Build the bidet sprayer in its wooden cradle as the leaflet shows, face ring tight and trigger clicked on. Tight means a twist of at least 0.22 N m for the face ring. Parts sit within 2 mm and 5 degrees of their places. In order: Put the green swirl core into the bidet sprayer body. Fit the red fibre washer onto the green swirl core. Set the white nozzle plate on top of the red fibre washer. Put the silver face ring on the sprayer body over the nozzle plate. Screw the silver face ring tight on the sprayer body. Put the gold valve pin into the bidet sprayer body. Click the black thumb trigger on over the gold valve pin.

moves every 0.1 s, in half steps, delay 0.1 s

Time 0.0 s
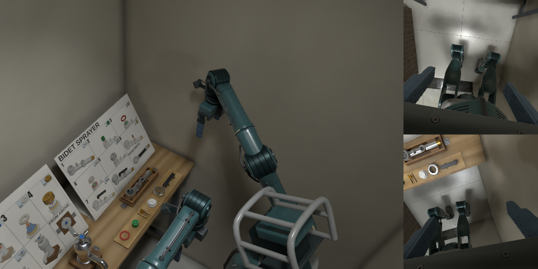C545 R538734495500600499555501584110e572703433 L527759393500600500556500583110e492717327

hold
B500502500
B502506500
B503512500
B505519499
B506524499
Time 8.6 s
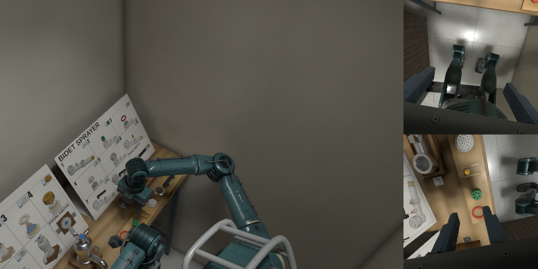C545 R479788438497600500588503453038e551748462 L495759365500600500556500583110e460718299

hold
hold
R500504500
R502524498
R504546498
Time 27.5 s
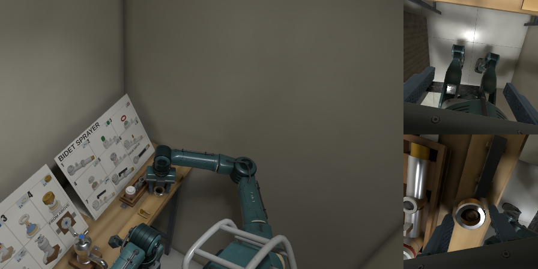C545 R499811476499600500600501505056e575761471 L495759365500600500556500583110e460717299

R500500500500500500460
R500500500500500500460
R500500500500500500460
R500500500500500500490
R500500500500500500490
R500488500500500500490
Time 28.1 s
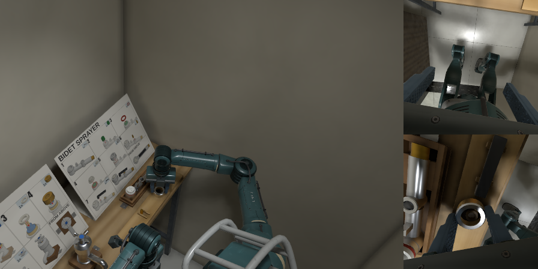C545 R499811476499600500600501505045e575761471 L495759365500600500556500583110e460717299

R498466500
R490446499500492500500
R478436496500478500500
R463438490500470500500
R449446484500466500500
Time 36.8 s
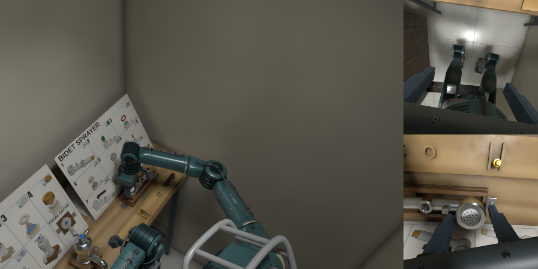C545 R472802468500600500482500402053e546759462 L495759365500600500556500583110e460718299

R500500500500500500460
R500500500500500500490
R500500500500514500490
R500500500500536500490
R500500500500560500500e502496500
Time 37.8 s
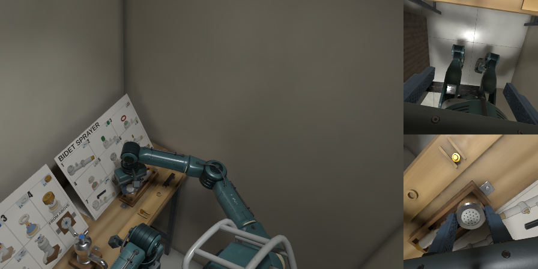C545 R472802468499600500413499450045e546759462 L495759365500600500556500583110e460717299

R500500500500606500500
R500500500500606500500
R500500500500608500500e500496500
R500500500500606500500
R500500500500606500500
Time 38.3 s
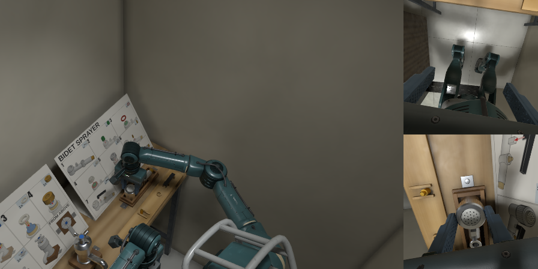C545 R472802468499600499411499546045e547758462 L495759365500600500556500583110e460718299

R500500500500606500500e500496500
R500500500500608498500
R500500500500608498500
R500500500500606500500
R500502500500606500500e502494500
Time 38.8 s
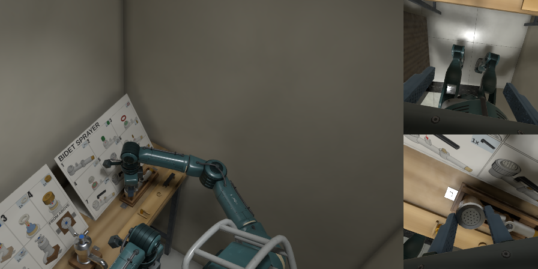C545 R472802468499600500490500599045e546758462 L495759365500600500556500583110e460717299

R500500500500606500500
R500500500500606500500
R500500500500606500500
R500500500500606500500e498498500
R500500500500606500500
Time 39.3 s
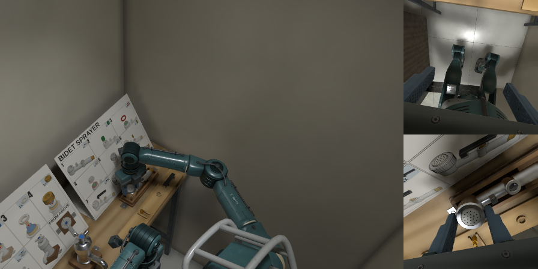C545 R472802468499600500577501564045e547758462 L495759365500600500556500583110e460717299

R500500500500608500500e502492498
R500500500500606500500
R500500500500604500500
R500500500500606500500
R500500500500608500500e502494500
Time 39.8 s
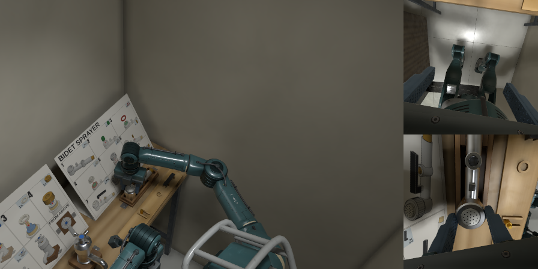C545 R472802468499600500596501471045e547757461 L495759365500600500556500583110e460718299

R500500500500608500500
R500500500500606500500
R500500500500598500500
R500500500500582500500e502492498
R500500500500556500500
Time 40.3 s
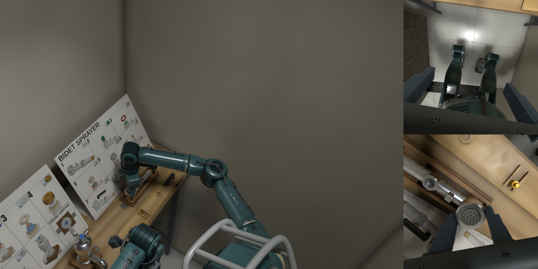C545 R472802468500600500532500405045e547756461 L495759365500600500556500583110e460717299

R500500500500528500500
hold
hold
R500500500500500502510
hold
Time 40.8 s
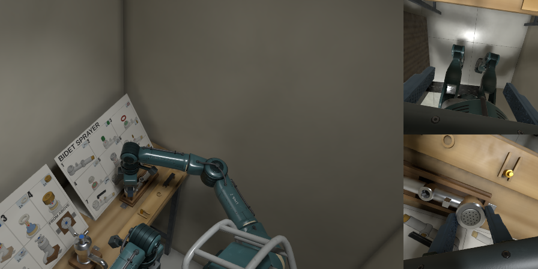C545 R472802468500600500513500401045e547755461 L495759365500600500556500583110e460718299

R500500500500500500500
hold
R500500500500496500500
R500500500500476500500
R500500500500452500500
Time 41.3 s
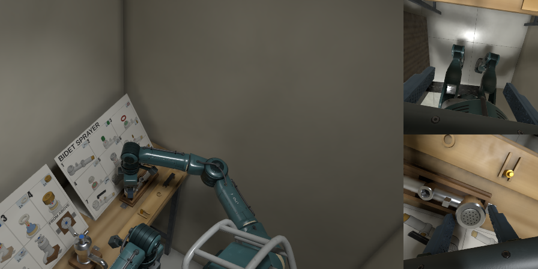C545 R472802468499600500516500401055e547755461 L495759365500600500556500583110e460718299

R500500500500430500500
R500500500500416500500
R500500500500404500500
R500500500500398500500e500498500
R500502500500394500500
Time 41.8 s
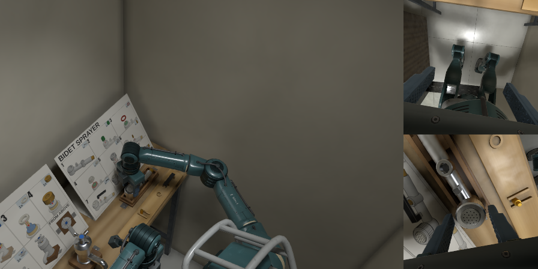C545 R472802468499600500579501438055e547757461 L495759365500600500556500583110e460718299

R500500500500394500500
R500502500500394500500
R500500500500394500500e500502500
R502500500500394500500
R500498500500394500500
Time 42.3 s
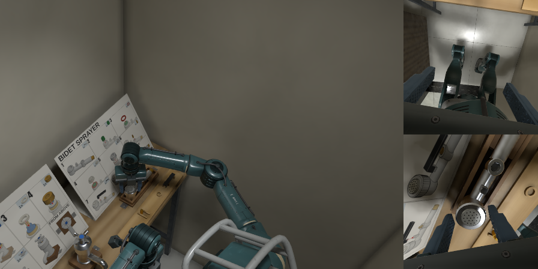C545 R472803468499600500595501532055e547757462 L495759365500600500556500583110e460717299

R500500500500394500500e498498500
R500500500500396500500
R500500500500396500500
R500500500500394500500
R500500500500394500500e498500500
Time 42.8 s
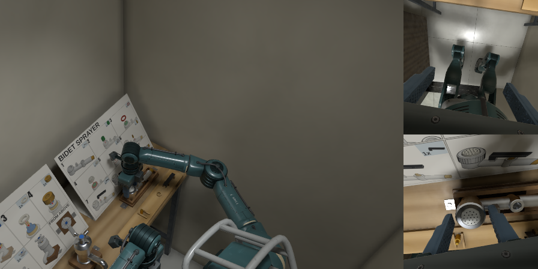C545 R472802468499600499525501597055e547758462 L495759365500600500556500583110e460717299

R500500500500394500500
R500500500500394500500
R500502500500394500500e498500500
R500500500500394500500
R500498500500394500500
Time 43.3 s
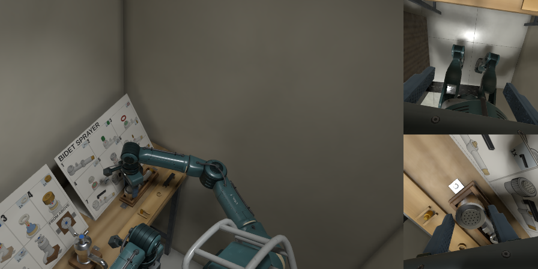C545 R472803468499600500433500574055e547758462 L495759365500600500556500583110e460717299

R500500500500394500500
R500502500500394500500e500500500
R500500500500394500500
R500498500500392502500
R500500500500394502500e500498502
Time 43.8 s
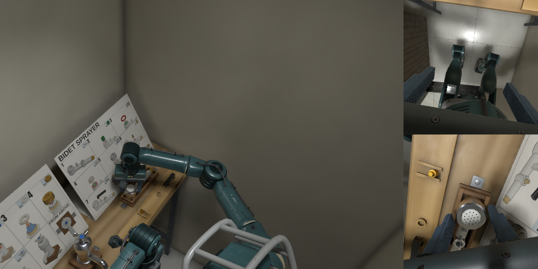C545 R472802468499600500401499484055e546759462 L495759365500600500556500583110e460717299

R500500500500394500500
R500500500500396500500
R500500500500396500500
R500500500500410500500e498500500
R500500500500428500500
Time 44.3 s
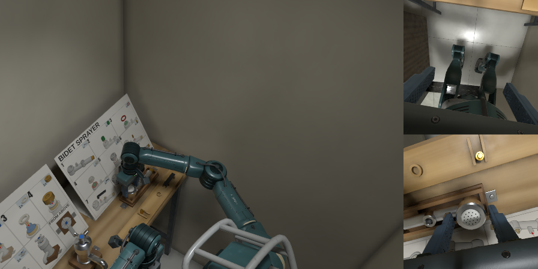C545 R472802468499600500457499410055e547759462 L495759365500600500556500583110e460717299

R500500500500458500500
R500502500500486500500
R500500500500498500500
hold
R500500500500500500460
R500500500500500500460
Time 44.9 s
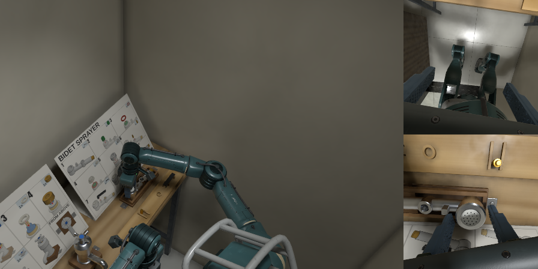C545 R472802468499600500482500402055e546759462 L495759365500600500556500583110e460717299

R500500500500500500460
R500500500500500500490
R500500500500504500490
R500500500500524500490
R500500500500548500500
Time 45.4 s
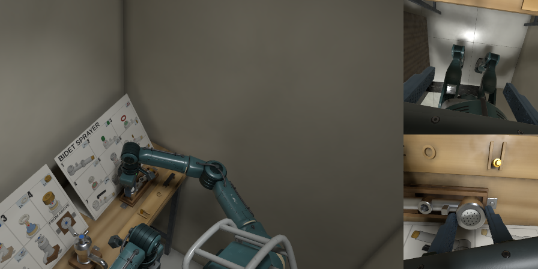C545 R472802468499600500481500402045e546759462 L495759365500600500556500583110e460717299

R500500500500570500500e500496500
R500500500500584500500
R500500500500596500500
R500500500500604500500e500496500
R500500500500606500500
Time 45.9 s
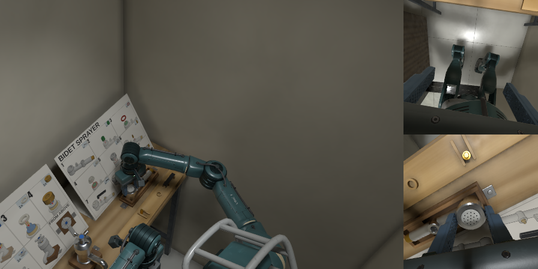C545 R472802468499600500424499434045e546759462 L495759365500600500556500583110e460717299

R500500500500606500500
R500500500500606500500e498498500
R500500500500606500500
R500500500500606500500
R500500500500606500500e498496500
